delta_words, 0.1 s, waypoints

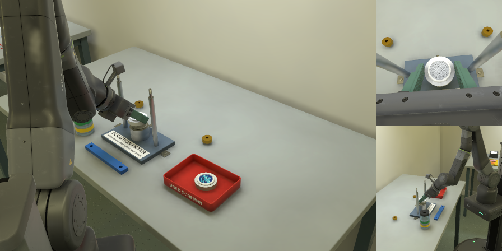R -170 579 945, 51 71 49, 70 -1 -72, 55. Camera 668, -2 55 84, 100 4 0

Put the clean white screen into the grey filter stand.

R down 10 away 5 ccw 1 close 10
